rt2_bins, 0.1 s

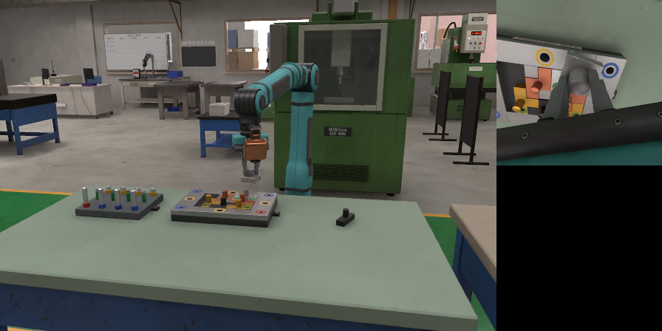R 543 -25 962, 0 1 -100, -53 85 1, 26. Camera 1772 459 1331, -90 -36 -26, -37 93 -1

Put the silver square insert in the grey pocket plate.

0 138 112 128 128 128 135 207
